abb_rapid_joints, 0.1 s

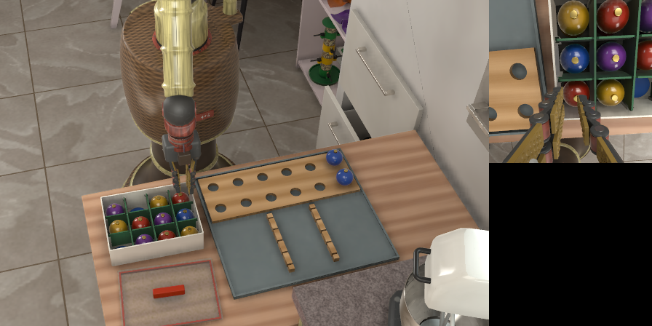R joints 22 18 33 99 1 30 -12, 510 -196 100, 0 1 -100, -20 -98 -1, 19. Torso joints 202. Base. Camera 1717 -641 1557, -61 32 -73, 43 90 3
MoveAbsJ [22.4,17.9,32.8,98.7,0.5,30.5,-11.6], vmax, fine, tool0;
g_MoveTo 18.8;
Set_torso [202.2];
Set_base [0.0,0.0,0.0];

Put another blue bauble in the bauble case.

MoveAbsJ [17.8,15.9,32.2,99.8,0.5,32.3,-7.0], vmax, fine, tool0;
Set_base [0.1,0.0,0.0];
